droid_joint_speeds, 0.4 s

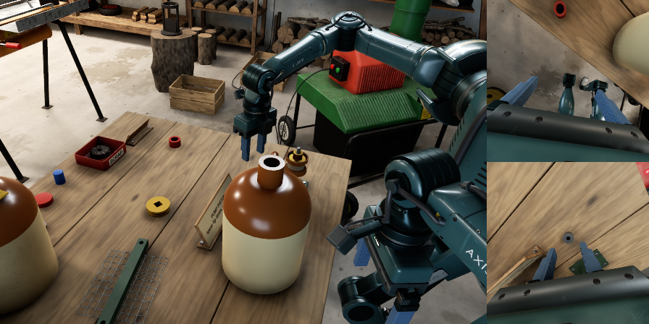R joints 100 56 -111 95 -86 77 -92, 483 -314 91, 0 -1 -100, -77 -64 0, 45. L joints 97 56 -83 125 100 -98 70, 358 202 200, 0 0 -100, 0 -100 0, 110. Torso joints 326. Base. Camera 589 525 665, -8 -81 -58, -100 6 4

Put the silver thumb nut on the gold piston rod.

[-0.17, -0.04, -0.03, -0.06, -0.09, -0.17, 0.01, 0.59, 0.00, 0.00, 0.00, 0.00, 0.00, 0.00, 0.00, 0.00, 0.000, 0.000, 0.000, 0.000]
